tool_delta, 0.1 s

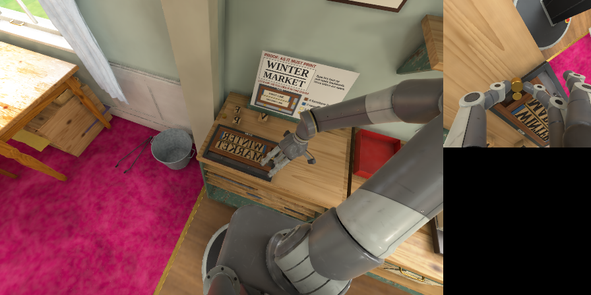R 283 794 383, -11 99 -6, -87 -12 -48, 21, tips 0 -24 176, 30 99 174, 0 21 177, -30 95 176. Base. Camera 878, 0 87 50, 100 0 0

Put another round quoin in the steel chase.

R479545499500496532485t500506498i500496501m500492497r500499500
